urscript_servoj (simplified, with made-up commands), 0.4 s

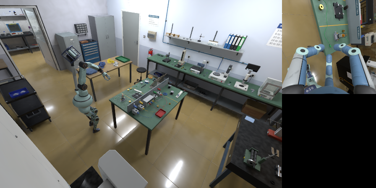R joints -19 5 118 121 -55 -9, 469 -24 307, 40 -58 -71, -51 -78 36, 29, tips 0 -22 146, 20 12 147, -19 11 147. Torso joints 308. Base. Camera -361 -1986 1551, 51 61 -61, 79 -61 5
servoj([-0.3235, 0.0923, 2.0536, 2.1109, -0.9565, -0.1616])
rq_move(203)
set_thumb([0.000, -0.022, 0.146])
set_index([0.020, 0.012, 0.147])
set_middle([-0.019, 0.011, 0.147])
set_torso([0.308])
set_base([0.000, 0.000, 0.0000])

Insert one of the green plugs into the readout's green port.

servoj([-0.3225, 0.0902, 2.0561, 2.1093, -0.9564, -0.1604])
set_index([0.019, 0.012, 0.147])
set_middle([-0.020, 0.012, 0.147])
set_base([0.035, 0.020, -0.1641])
